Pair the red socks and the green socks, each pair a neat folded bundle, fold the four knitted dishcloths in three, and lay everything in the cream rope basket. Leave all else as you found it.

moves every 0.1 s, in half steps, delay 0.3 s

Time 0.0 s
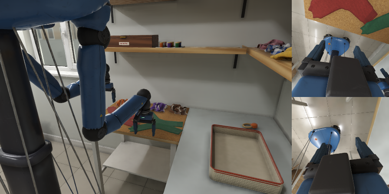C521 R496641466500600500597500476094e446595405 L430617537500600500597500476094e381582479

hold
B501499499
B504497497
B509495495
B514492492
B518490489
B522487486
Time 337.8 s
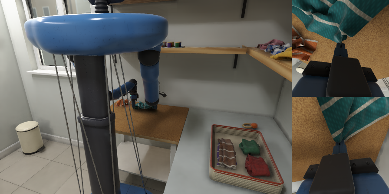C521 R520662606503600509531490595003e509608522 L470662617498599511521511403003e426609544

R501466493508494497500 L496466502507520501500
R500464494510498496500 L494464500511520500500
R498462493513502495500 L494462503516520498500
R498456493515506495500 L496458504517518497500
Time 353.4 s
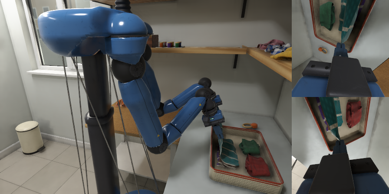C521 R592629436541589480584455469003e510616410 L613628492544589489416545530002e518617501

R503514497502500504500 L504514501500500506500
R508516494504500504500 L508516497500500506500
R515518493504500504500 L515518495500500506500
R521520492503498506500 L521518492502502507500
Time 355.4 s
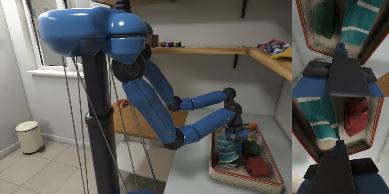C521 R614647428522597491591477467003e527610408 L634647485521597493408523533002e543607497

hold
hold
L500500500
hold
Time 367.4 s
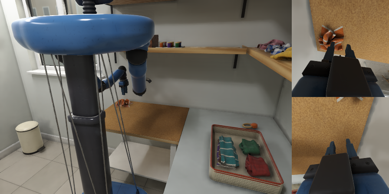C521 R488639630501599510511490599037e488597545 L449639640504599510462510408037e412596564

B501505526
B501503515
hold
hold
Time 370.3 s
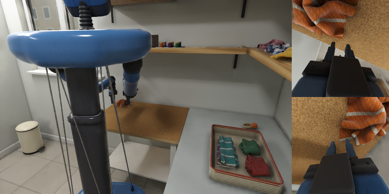C521 R456664640500600503483497599034e470607559 L419664647500600503496503400034e395601569

R500498500
hold
hold
hold
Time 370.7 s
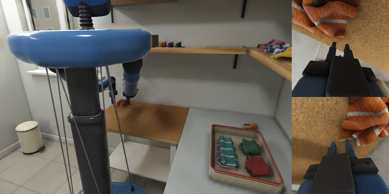C521 R456665640500600502482498598031e470607559 L419664647500600502497502400028e395600569

R500510500 L501514501
R501522501 L502530504500496500500
R501524501 L502530504
R500522503 L502522504501496499500
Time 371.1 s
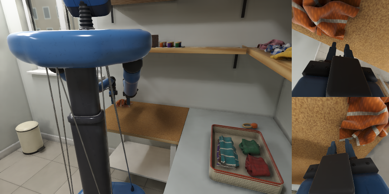C521 R456664640500600502482498598031e470606560 L419664647500600502497502400028e395600569

R499520501 L504518501
R500518500 L506514500
R501514499 L506510500
R500510500500500500497 L506506500500500500496
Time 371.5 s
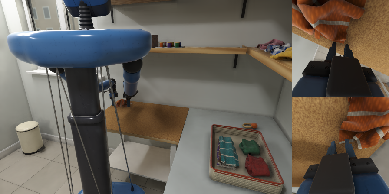C521 R456670640500600502482498598031e470606560 L419670648500600503500503400028e395598571

R500506500
R499504501500500500493 L501504501500500500493
hold
R500504503501500501489 L500504500500500500496
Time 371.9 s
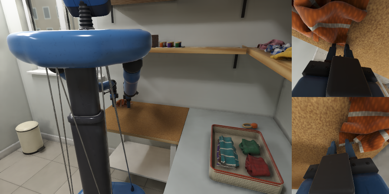C521 R456673640500600502482498598031e470605561 L420673648500600503500503400028e396596572

L500504500
R500504500500500500496 L500504500501500501497
L499504501
R500504503500500500495 L499504501500500500497
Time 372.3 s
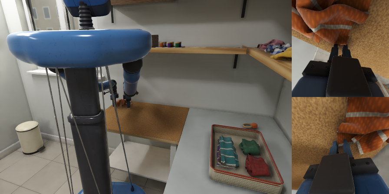C521 R456673641500600503482497598020e470605561 L421673649501600503501503400017e396595573

L499504501500500500500
R500504503503500500494 L499504501501500501494
R500504503503500500494 L499504501501500501494
hold
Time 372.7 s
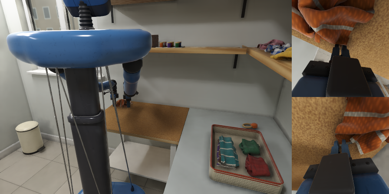C521 R456673641499600504482496598012e470605561 L421673649500600504501504400011e396596572

R500506500500500500500 L499504501500500500500
hold
R500504500500500500490
L500502500
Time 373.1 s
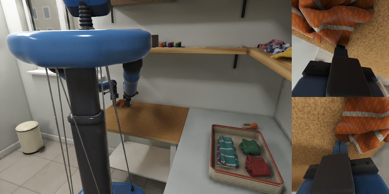C521 R456672642499600505482495598006e470606560 L421673649500600506501506400003e397596572

R501506499 L500500500
R503504500 L499498501
hold
hold
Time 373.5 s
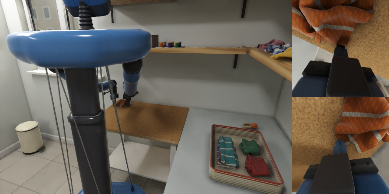C521 R456672642499600506482494598003e470606560 L421673649500600506501506400003e396596572

hold
R506498494 L499490499
R508490491 L497484497
R508486488 L498482496
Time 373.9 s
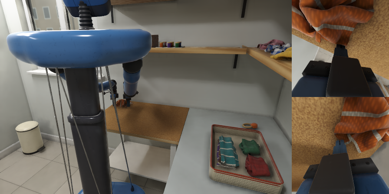C521 R456672642499600506482494598002e470606560 L421672649500600506501506400003e396597572

R507482490 L497482494
R507480490 L497482494
R507482493 L496484496
R504490496 L497490497
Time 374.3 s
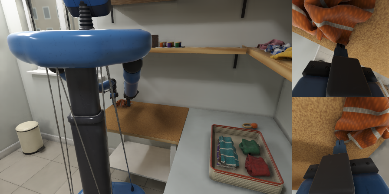C521 R457669640499600505482494598002e471608558 L420669649500600506501506400003e396599570

R501498499
hold
hold
hold
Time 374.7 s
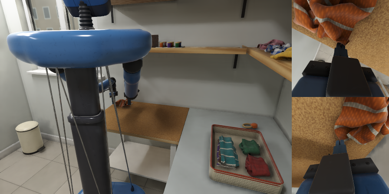C521 R459666639499600506482494598002e471609557 L420666648500600506501506400003e395601569

R506490497503506500500 L497490492503502500500
R510482496507512501500 L493482485507506498500
R510478496508516500500 L490480482508506500500
R510478496508516500500 L488478483508504500500
R510474496508514500500 L488476486508506500500
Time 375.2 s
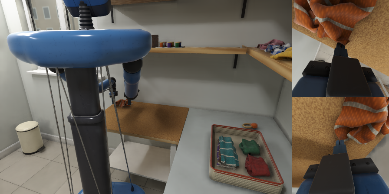C521 R459666639499600506484494599002e472610556 L419666647500600506500506400003e395602568

R508474494507514501500 L488474489507506501500
R507472496507514501500 L488472489507506501500
R504472496508514500500 L487472490507504498500
R503470494508514500500 L487470493507504498500
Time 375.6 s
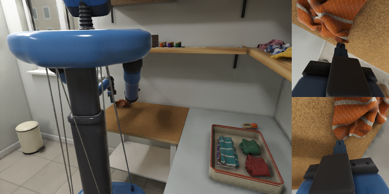C521 R461661638500599513495487599002e473614552 L417661644501599513495513401003e392610560

R500468494508514500500 L487468493508506500500
R498466493513512498500 L487466493514506500500
R497462492517508497500 L487464496518506498500
R496458490520504497500 L484458496520506497500
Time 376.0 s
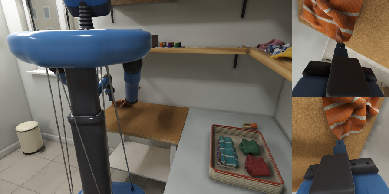C521 R462654637501598519506481598002e473616549 L414654642502598519492519402003e390614556

R495456487521504498500 L483454498520504497500
R493452487521506498500 L482452499520504497500
R491452486521506495500 L482452499520506497500
R493452485521506495500 L482452499521506498500
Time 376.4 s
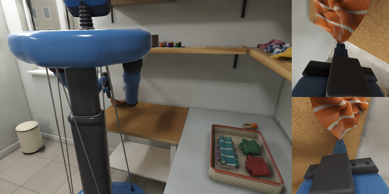C521 R462646635505595530512469594002e472619544 L411646641505595531488531406003e388618551

R491452486520506497500 L480452501521504498500
R493454487520506497500 L480454503520506497500
R491456489520504497500 L482458505520506497500
R490460490520504497500 L482460505520504497500
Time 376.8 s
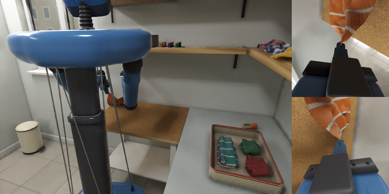C521 R460635632509589545515454587002e471623538 L407635641508589545485546413003e385622546

R488462492518506495500 L480460503518504495500
R486462492517506494500 L480462503515506495500
R481462493515504495500 L479462505515506495500
R480464495517504497500 L479464508518504495500
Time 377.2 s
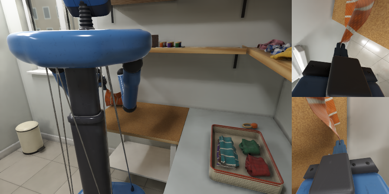C521 R458625629512581558517441579002e469625533 L403625642512581558483559421003e382624543

R479464496518504495500 L478464506518504495500
R476464496518504495500 L479466505515504495500
R476464496517506497500 L476466505517504497500
R474468498515506495500 L476466505518504495500
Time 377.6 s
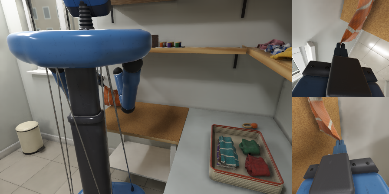C521 R454617628517572567518431570002e467625531 L398617643517572567483569430003e379625541

R470468499517504494500 L476468505517506494500
R469470498518504495500 L475470506515506495500
R470472499517504497500 L478472506517504497500
R483482500 L486482503
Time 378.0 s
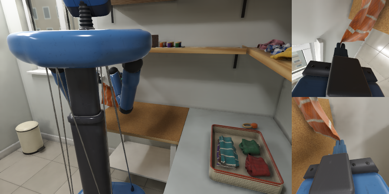C521 R449610627523562575518422560002e463625530 L393609644522562575483579440003e376626540

R494494500504500498500
hold
hold
hold
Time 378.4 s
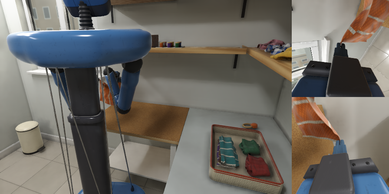C521 R443604627526553580517416551002e460625529 L388604645526553580483585449003e373626538

hold
R501496499 L500496500
R501484499e499484501 L500484500e500486500
R500468500e499466501 L500468500e499468499
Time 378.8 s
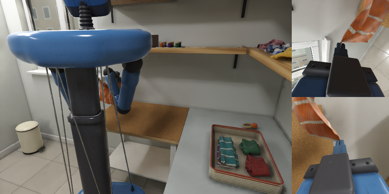C521 R443604627526553581516415550002e460625528 L389604645526553581483585449003e373626538

R500456500e497456503 L500456500e500458500
R500452497e497456503 L500452497e500458503
R501454499e497458503 L500454497e499460501
R500466500e501462499 L500466500e498462496
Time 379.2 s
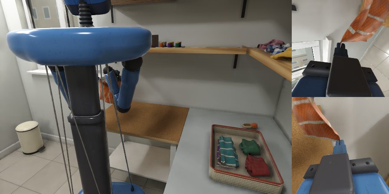C521 R443600627526553581516415550002e460622529 L388600645526553581483585449003e373623539

R500482500e501474496 L500482500e498474493
hold
R500500500 L500500500
hold
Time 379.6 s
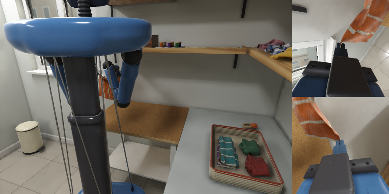C521 R443591627526553581516415550002e460612529 L388591645526553581483585450003e373614539

hold
hold
hold
hold
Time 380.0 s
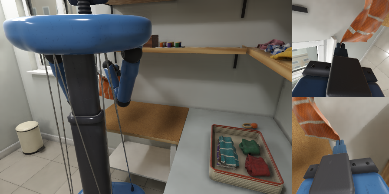C521 R443590627526553581516415550002e460611528 L388590645526553581483585449003e373613538

hold
hold
hold
B500499495
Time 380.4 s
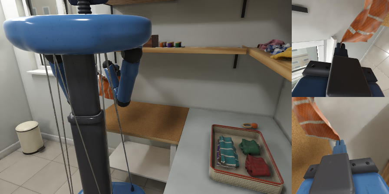C521 R443590627526553581516415550002e460611528 L388590645526553581483585449003e373613538

B500497486
B499494475
B499492464
B498490454
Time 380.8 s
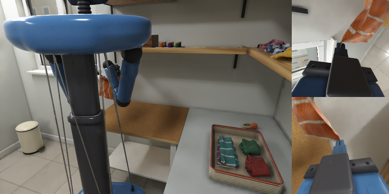C521 R445590627527553580517415550002e460611528 L390590645527553580483585450003e374613539

B498488445
B498486438
B498485432
B497484428
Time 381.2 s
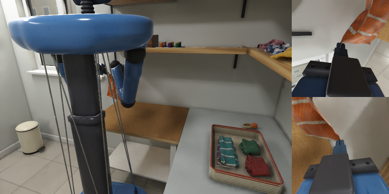C521 R467590623537553577523415548002e469611524 L415590648537553576477585452003e384613543

B496484424
B496483423
B497483423
B497484425
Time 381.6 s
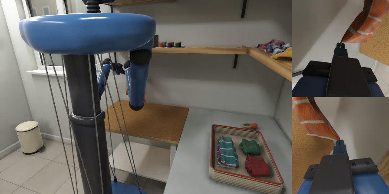C521 R503590609552553567532415542002e483611512 L458590644552553567467585458003e404613549

B497485429
R497498500500502500500 B498486435
B498487441
B498489449
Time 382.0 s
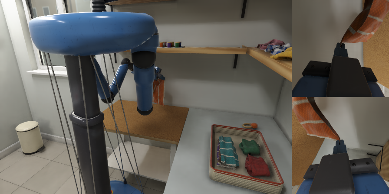C521 R539590585566553553541415533002e497611495 L503590630566553553458585467003e428613550

B499491458
B499493468
B499495479
B500498489
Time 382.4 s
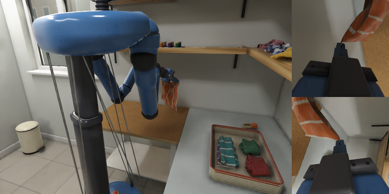C521 R559590565574553541546415526002e504611481 L530590615573553542454585474003e447613546

B501499493
B502498488
B504495477
B505493465
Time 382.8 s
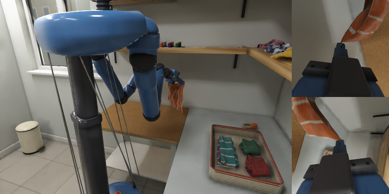C521 R567590554577553536548415522002e506611475 L542590606576553537452585477003e454613544

B507490455
B508488446
B509487438
B509487432
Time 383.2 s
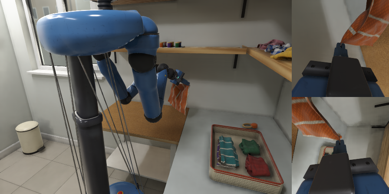C521 R576590544580553529549415518002e509611470 L556590597579553530450585481003e462613543

B510486428
B511484424
R500500497 B511484423
B510484424
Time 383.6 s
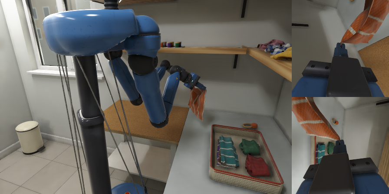C521 R596590514584553513552415508002e516611456 L587590571584553514447585492003e482613537

B510485427
B510486431
R496498502500500500500 B509487437
B508489445
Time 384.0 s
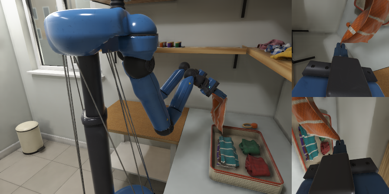C521 R612591475585553493553415496002e520611438 L616591532584553494447585504003e506613524

R499498501 B507491454
B505493464
B504495474
B502497486
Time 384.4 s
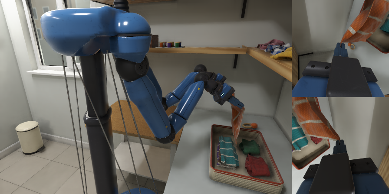C521 R617590446582553479551415487002e520611422 L631590501582553480448585513003e523613509

hold
hold
hold
hold
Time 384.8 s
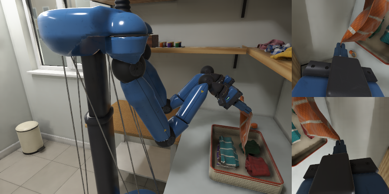C521 R618590430580553472550415483002e519611415 L636590485580553473450585517003e530613502

hold
hold
hold
hold
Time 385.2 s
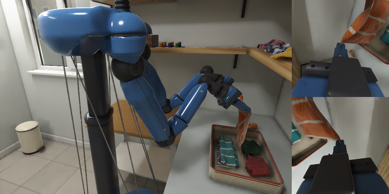C521 R617590431580553472550415483002e519611415 L636590486580553473450585517003e529613502

hold
hold
hold
hold
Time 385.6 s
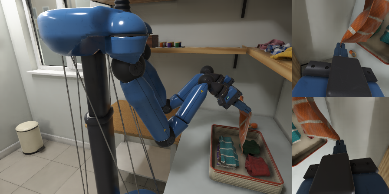C521 R617590431580553472550415483002e519611415 L636590485580553473450585517003e529613502

R497504497500502506500 L500504500503498506500
R494510497502504513500 L497510500506498511500
R496512496503504514500 L497512500506498511500
R496512496502504513500 L500514500506498511500
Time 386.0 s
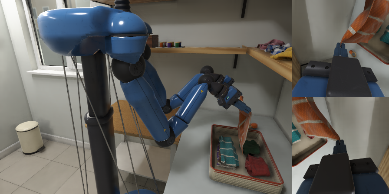C521 R617590431580553472551415483002e519611415 L636590486580554473449584517003e529613502

R496514496502504513500 L500512500507498513500
R494514494502506516500 L499512499507498513500
R494512494502506516500 L499512499507498513500
R496510496503504514500 L499512501509496511500
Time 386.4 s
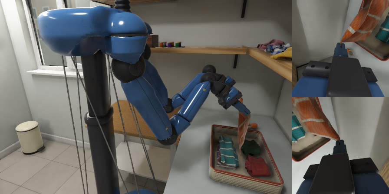C521 R616593430573561471558421480002e521610416 L636593486575562477442579520003e532611501

R496512496503504514500 L499512501507498510500
R496510496502504513500 L499512499506498511500
R497506497 L499506499
hold
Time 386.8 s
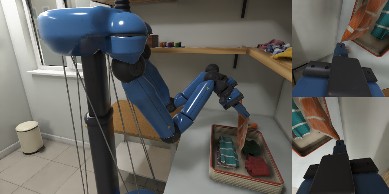C521 R615596429565570469566428476002e525608417 L636596486570569483434572524003e536610500

hold
hold
hold
hold
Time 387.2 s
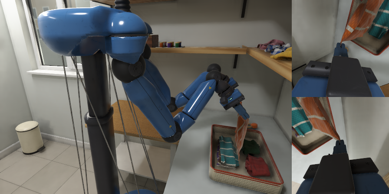C521 R615597429561572469568431475002e526607418 L635597485567573485431569525003e537609499

hold
hold
R496502496497502503500 L499502499499502501500
R496504493494506503500 L496504496496504502500
R497504492496506502500 L497504494494506503500
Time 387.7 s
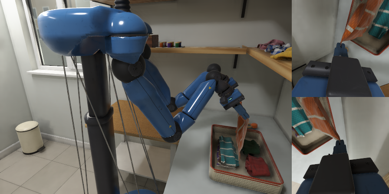C521 R615597429561572469568431475002e526607418 L635597485567572485432569525003e537609499

R494504492496506502500 L497504494494506503500
R494504492494506503500 L497502494494506503500
R494504492494504503500 L496504496494506503500
R496502490494504503500 L496504496494506500500
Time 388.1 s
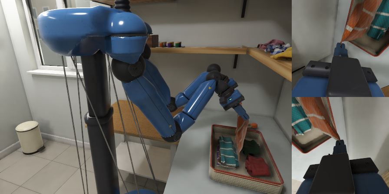C521 R614598427559572464568432475002e526607418 L635598485565573480431568525003e537609499

R496504490494506503500 L497504494494504500500
hold
hold
hold
